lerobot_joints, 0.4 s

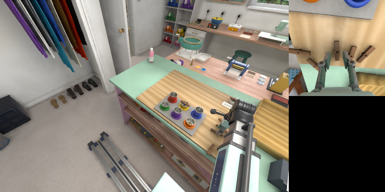R joints -11 97 37 37 0 -96 94, 571 104 59, 0 0 -100, 99 12 0, 36. Torso joints 690. Base. Camera 12 225 724, 49 47 -74, 69 -73 0
{"j1.pos": -11.2, "j2.pos": 96.6, "j3.pos": 36.9, "j4.pos": 36.9, "j5.pos": 0.0, "j6.pos": -96.4, "j7.pos": 94.3, "grip.pos": 37, "t1.pos": 690.1, "forward.pos": 0.0, "left.pos": 0.0, "turn_left.pos": 0.0}

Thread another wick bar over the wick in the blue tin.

{"j1.pos": -11.2, "j2.pos": 94.3, "j3.pos": 35.8, "j4.pos": 35.8, "j5.pos": 0.1, "j6.pos": -94.2, "j7.pos": 94.3, "grip.pos": 37, "t1.pos": 690.1, "forward.pos": 0.0, "left.pos": -0.1, "turn_left.pos": 0.0}
